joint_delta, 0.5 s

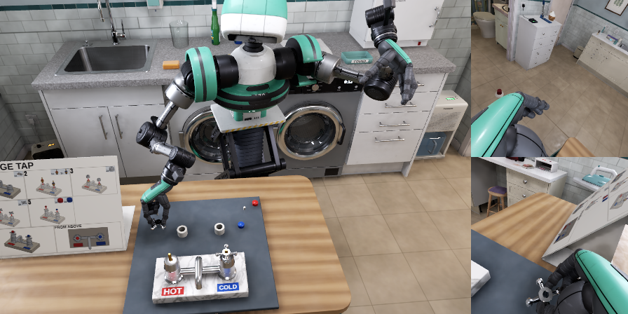R joints 2 41 4 121 1 -104 107, 432 -449 68, 39 -4 -92, -9 -100 0, 8, tips 15 28 124, 16 59 125, 7 44 69, -10 40 61, -21 39 55. L joints 84 41 -26 107 57 -107 102, 525 191 481, 43 -65 -63, -72 -67 19, 96, tips 15 12 123, 21 -106 124, 4 -106 125, -13 -107 122, -28 -104 102. Torso joints 289. Base. Camera 1210 -414 923, -75 22 -63, 28 96 -1

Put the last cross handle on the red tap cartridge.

R714572465368699616240492t502522493i504478491m500500495r500501496l500501496 L498501500501500501500500 B500500500
